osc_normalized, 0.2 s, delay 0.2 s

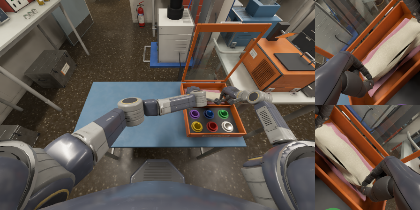R 534 -419 48, 13 0 -99, 96 24 13, 0, tips 14 36 125, 18 49 125, 7 45 62, -10 43 56, -22 42 51. L 535 -230 48, 13 0 -99, -96 24 -13, 0, tips 15 -39 123, 17 -53 124, 7 -45 63, -11 -43 56, -22 -42 51. Base. Head 0 58. Camera 103 -3 665, 53 0 -85, 0 -100 0

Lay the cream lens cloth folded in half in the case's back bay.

[0.000, 0.000, 0.000, 0.000, 0.000, 0.000, 0.99, 0.000, 0.000, 0.000, 0.000, 0.000, 0.000, 0.000, 0.000, 0.000, 0.000, 0.000, 0.000, 0.000, 0.000, 0.000, 0.000, 0.000, 0.000, 0.000, 0.000, 0.000, 1.00, 0.000, 0.000, 0.000, 0.000, 0.000, 0.000, 0.000, 0.000, 0.000, 0.000, 0.000, 0.000, 0.000, 0.000, 0.000, 0.000, 0.000, 0.000, 0.000, 0.000]
